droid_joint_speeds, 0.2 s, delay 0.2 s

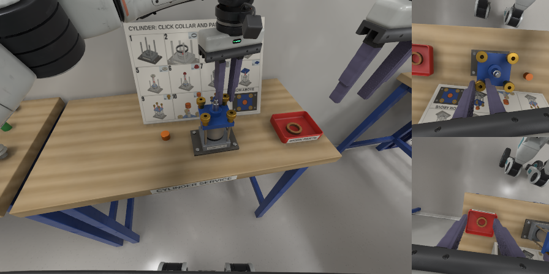R joints 123 54 -105 91 -71 102 -154, 463 -322 199, 0 0 -100, -19 98 0, 62. L joints 106 -5 -94 51 -75 95 -101, 524 -48 141, 0 0 -100, -38 92 0, 24. Torso joints 281. Base. Head 0 50. Camera 147 1 425, 64 1 -77, 1 -100 0

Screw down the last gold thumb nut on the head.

[0.00, 0.00, 0.00, 0.00, 0.00, 0.00, 0.00, 0.51, -0.06, 0.01, 0.12, 0.01, -0.13, 0.05, -2.14, 1.00, 0.000, 0.000, 0.000, 0.00, 0.00, 0.00]
